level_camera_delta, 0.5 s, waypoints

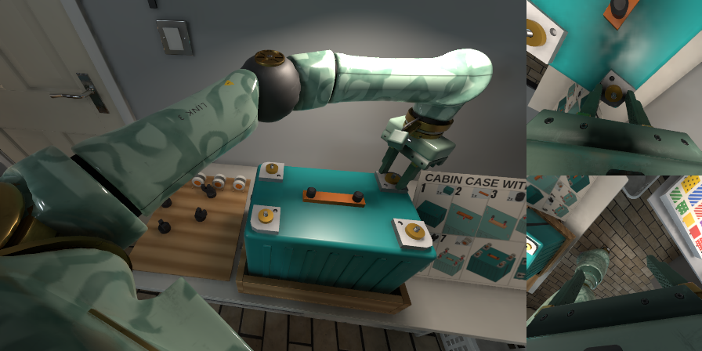R 515 124 -56, 0 100 0, 79 0 -62, 110. L 294 340 338, 0 100 0, -34 0 94, 42. Base. Head 38 45. Camera 625, 0 71 71, 100 0 0

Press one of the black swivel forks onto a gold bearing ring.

R500500500 L450460510500500500506 B500500500
